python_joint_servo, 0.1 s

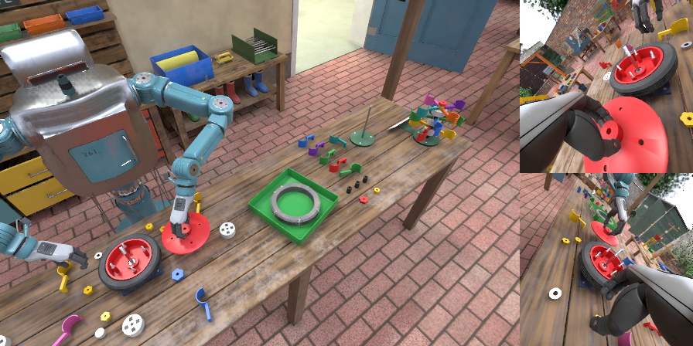R joints 78 70 -83 118 82 -45 -9, 455 -230 108, 0 0 -100, 56 83 0, 42, tips 15 18 124, 24 75 125, 7 75 125. L joints 85 44 -88 104 65 -49 20, 538 119 104, 0 0 -100, -71 71 0, 30, tips 15 -26 124, 24 -71 125, 6 -71 125. Torso joints 242. Base. Camera 1161 55 946, -59 37 -72, 57 82 -4
right.servo_j([1.357, 1.216, -1.441, 2.064, 1.429, -0.785, -0.159])
right.gripper.move(0.042)
right.move_thumb(0.015, 0.018, 0.124)
right.move_index(0.024, 0.075, 0.125)
right.move_middle(0.007, 0.075, 0.125)
left.servo_j([1.484, 0.766, -1.544, 1.809, 1.131, -0.847, 0.355])
left.gripper.move(0.030)
left.move_thumb(0.015, -0.026, 0.124)
left.move_index(0.024, -0.071, 0.125)
left.move_middle(0.006, -0.071, 0.125)
torso.move(0.242)
base.move(0.000, 0.000, 0.000)

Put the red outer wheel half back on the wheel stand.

right.servo_j([1.292, 1.203, -1.487, 2.148, 1.326, -0.733, -0.147])
right.move_middle(0.007, 0.074, 0.125)
left.servo_j([1.567, 0.762, -1.509, 1.846, 1.205, -0.933, 0.368])
left.gripper.move(0.016)
left.move_thumb(0.018, -0.055, 0.113)
left.move_index(0.022, -0.056, 0.122)
left.move_middle(0.006, -0.057, 0.120)
